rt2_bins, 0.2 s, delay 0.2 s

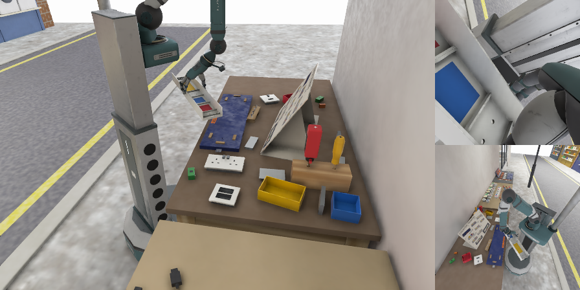R 193 -103 152, 9 30 -95, -96 28 0, 87, tips 15 -5 125, 24 98 126, 6 98 126. Base. Camera -544 -1234 688, 51 67 -54, 78 -62 -3

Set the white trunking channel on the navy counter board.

0 128 128 128 128 128 128 62 128 128 128 128 128 128 128 128 128 128 128 128
